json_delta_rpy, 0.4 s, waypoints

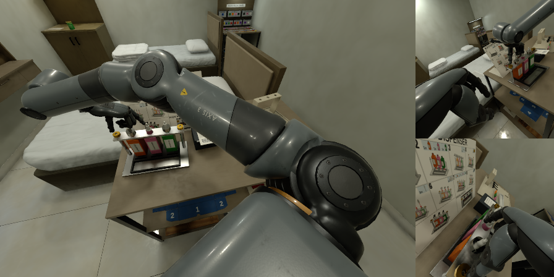R 628 -46 185, 1 -1 -100, -38 -92 0, 71, tips 17 -12 122, 29 106 123, 6 44 77, -13 40 66. L 617 356 303, -16 -30 -94, -68 72 -12, 12, tips 17 -26 124, 25 -67 125, 6 -44 75, -13 -40 66. Base. Head -38 48. Camera 112 -48 564, 53 -41 -74, -62 -79 0

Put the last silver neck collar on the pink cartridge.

{"right": {"position": {"x": 0.2, "y": 0.1, "z": 1.8}, "grip": 0.72, "thumb": {"thumb_x": 0.0, "thumb_y": 1.8, "thumb_z": 0.9}, "index": {"index_x": -0.1, "index_y": -0.1, "index_z": -0.1}, "middle": {"middle_x": 0.0, "middle_y": -0.1, "middle_z": -2.3}, "ring": {"ring_x": -0.2, "ring_y": 0.1, "ring_z": -0.5}}, "left": {"thumb": {"thumb_x": 0.8, "thumb_y": 0.1, "thumb_z": 0.0}, "index": {"index_x": 0.3, "index_y": 0.8, "index_z": 0.0}, "middle": {"middle_x": 0.0, "middle_y": 0.5, "middle_z": 0.2}, "ring": {"ring_x": -0.2, "ring_y": -0.1, "ring_z": -0.3}}, "base": {"forward": -0.1, "left": 0.0, "turn_left": 0.0}}
